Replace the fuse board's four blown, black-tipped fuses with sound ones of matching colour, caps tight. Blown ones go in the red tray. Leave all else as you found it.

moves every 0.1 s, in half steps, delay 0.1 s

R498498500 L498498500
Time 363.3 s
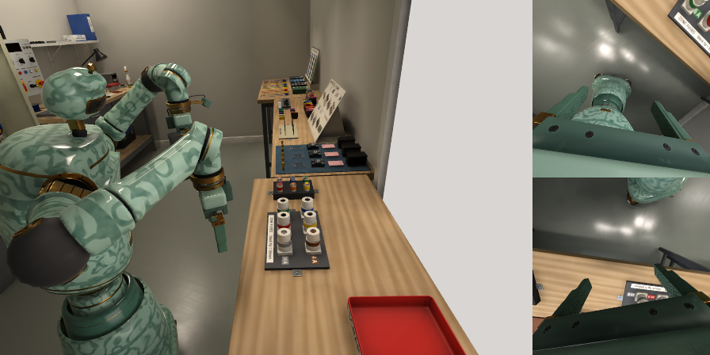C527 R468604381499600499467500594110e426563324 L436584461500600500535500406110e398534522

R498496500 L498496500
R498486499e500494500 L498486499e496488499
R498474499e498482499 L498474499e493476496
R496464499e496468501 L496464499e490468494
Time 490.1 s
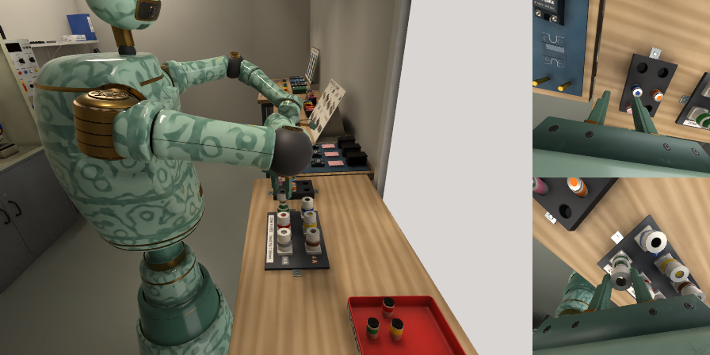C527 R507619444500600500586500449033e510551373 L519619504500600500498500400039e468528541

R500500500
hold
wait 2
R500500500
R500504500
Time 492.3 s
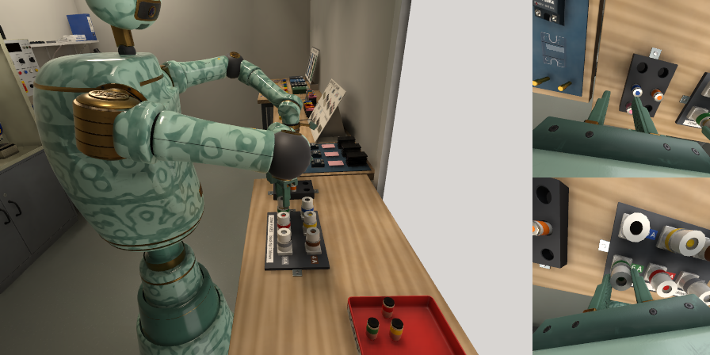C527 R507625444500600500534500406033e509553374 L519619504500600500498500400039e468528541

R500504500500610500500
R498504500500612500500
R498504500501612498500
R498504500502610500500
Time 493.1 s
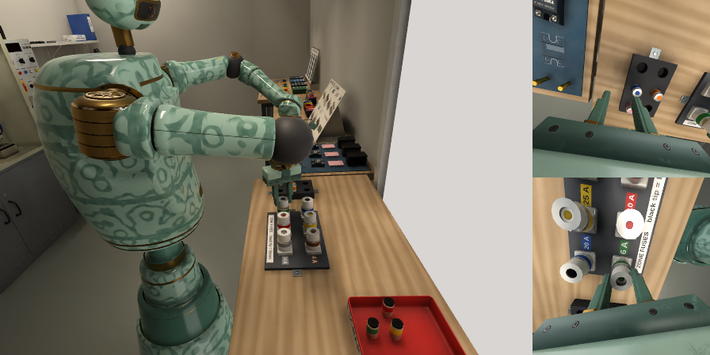C527 R507626444500600500403500476033e510546376 L519619504500600500498500400039e468528541

R500502500502610500500
R500502500500610500500
R500502500500610500500
R500502500502612500500
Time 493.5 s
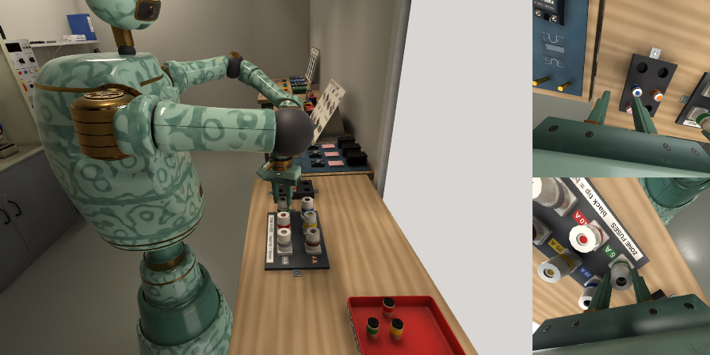C527 R507626444500600500423500564033e511542378 L519619504500600500498500400039e468528541

R500502500500610500500
R500502500500608500500
R500502500502594500500
R500502500500570500510
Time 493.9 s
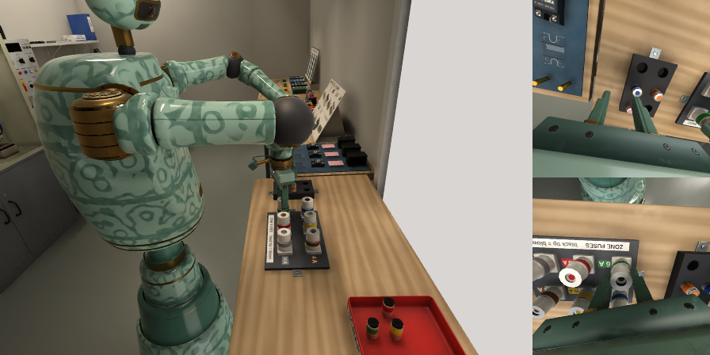C527 R507626444500600500495500600033e511538380 L519619504500600500498500400039e468528541

R500502500500508500500
R500502500500438500500
R500500500500400498500
R498498500500392498500
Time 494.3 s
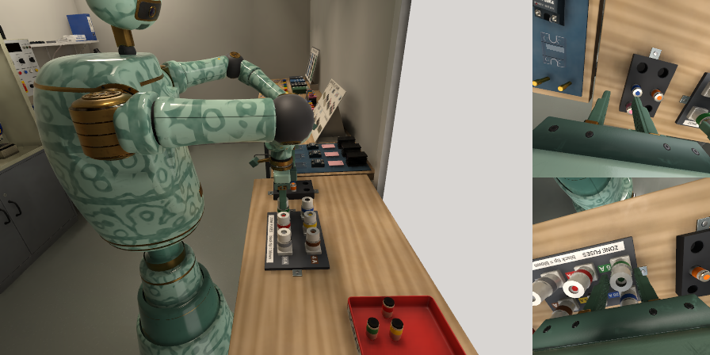C527 R507627444499600500492500600043e511538380 L519619504500600500498500400039e468528541

R498498500500392500500
R500498500500392500500
R500500498500390500500
R500500498498390500500
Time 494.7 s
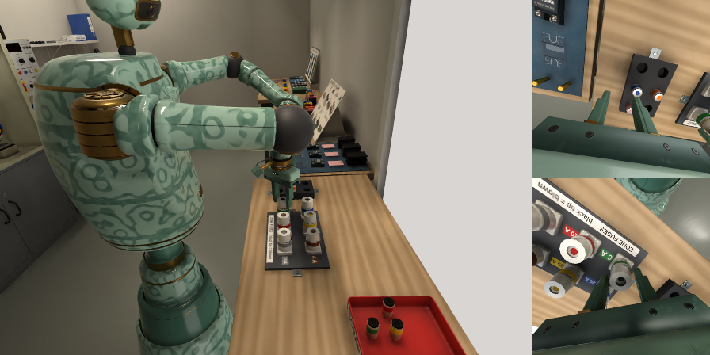C527 R507626444500600500421500562043e511543377 L519619504500600500498500400039e468528541

R498500500498392500500
R498498500500392500500
R500498498500392500500
R500498498500392500500
